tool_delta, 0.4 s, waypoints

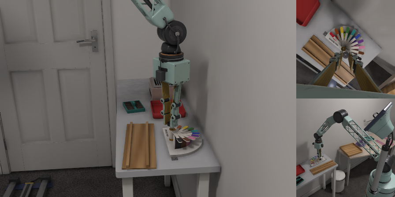R 77 538 1206, -1 100 0, 60 0 -80, 26. Base. Camera 649, -1 35 94, 100 2 0

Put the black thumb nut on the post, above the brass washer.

R518486504499501486493 B500500500
